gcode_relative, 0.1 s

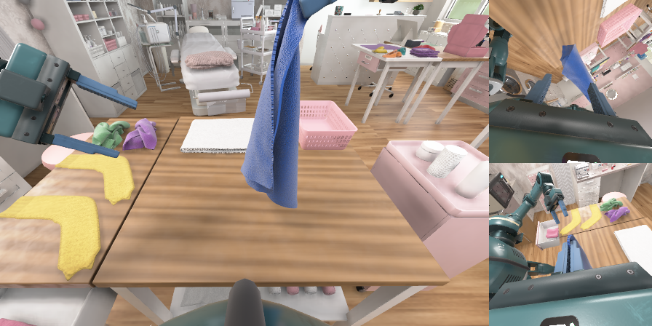R 418 -79 1275, 2 87 -50, 100 -2 1, 3. L 378 193 1129, 20 -81 -55, 70 -28 66, 70. Base. Head 0 40. Camera 114 0 1279, 77 0 -64, 0 -100 0

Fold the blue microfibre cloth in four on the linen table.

T1 G91 G1 X0.0 Y0.0 Z0.0 A0.0 B0.0 C0.0 S0.0
